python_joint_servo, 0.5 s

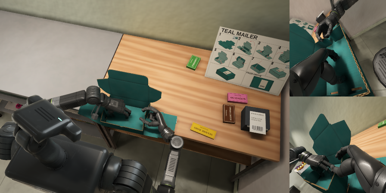R joints -10 22 3 101 112 -53 -17, 376 -150 855, 1 98 -17, 97 3 22, 31, tips 25 30 123, 24 76 125, 8 75 125, -9 41 64, -22 39 58. L joints 42 26 -63 106 56 -65 -15, 368 -16 797, 1 0 -100, -20 98 0, 62, tips 15 -9 124, 24 -86 125, 6 -85 125, -10 -41 65, -21 -40 59. Torso joints 296. Base. Camera -88 -335 1969, 45 16 -88, 28 -96 -4
right.servo_j([-0.177, 0.376, 0.059, 1.761, 1.958, -0.923, -0.304])
right.gripper.move(0.031)
right.move_thumb(0.025, 0.030, 0.123)
right.move_index(0.024, 0.076, 0.125)
right.move_middle(0.008, 0.075, 0.125)
right.move_ring(-0.009, 0.041, 0.064)
right.move_little(-0.022, 0.039, 0.058)
left.servo_j([0.731, 0.462, -1.092, 1.857, 0.982, -1.129, -0.260])
left.gripper.move(0.062)
left.move_thumb(0.015, -0.009, 0.124)
left.move_index(0.024, -0.086, 0.125)
left.move_middle(0.006, -0.085, 0.125)
left.move_ring(-0.010, -0.041, 0.065)
left.move_little(-0.021, -0.040, 0.059)
torso.move(0.296)
base.move(0.000, 0.000, 0.000)

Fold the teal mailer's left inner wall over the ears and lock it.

right.servo_j([-0.184, 0.366, 0.063, 1.744, 1.963, -0.933, -0.327])
right.gripper.move(0.043)
right.move_thumb(0.016, 0.019, 0.125)
right.move_index(0.024, 0.075, 0.125)
right.move_middle(0.006, 0.075, 0.125)
right.move_little(-0.021, 0.039, 0.058)
left.servo_j([0.818, 0.506, -1.012, 2.034, 1.079, -1.263, -0.156])
left.gripper.move(0.066)
left.move_thumb(0.015, -0.006, 0.125)
left.move_index(0.024, -0.087, 0.126)
left.move_middle(0.006, -0.087, 0.126)
left.move_ring(-0.010, -0.040, 0.066)
left.move_little(-0.021, -0.040, 0.058)
